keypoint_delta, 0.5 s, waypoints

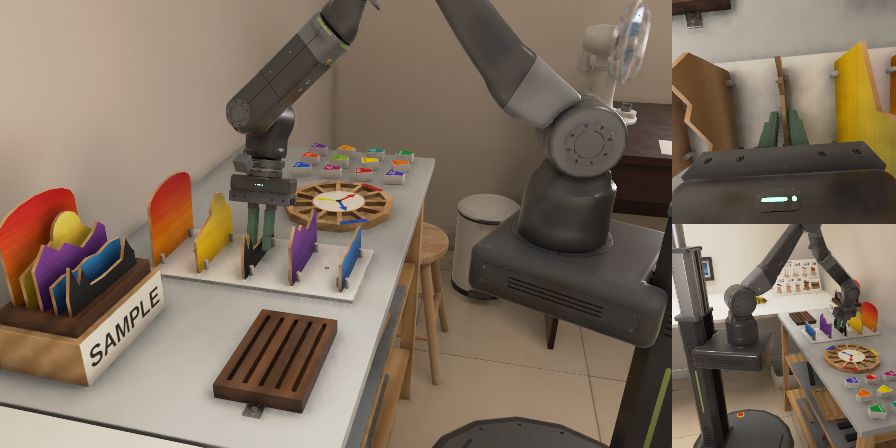R -138 505 977, -8 94 -32, -97 0 25, 15. Base. Camera 1344, 0 43 90, 100 0 0

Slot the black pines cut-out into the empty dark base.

R499480497486500503515500496 B500500500
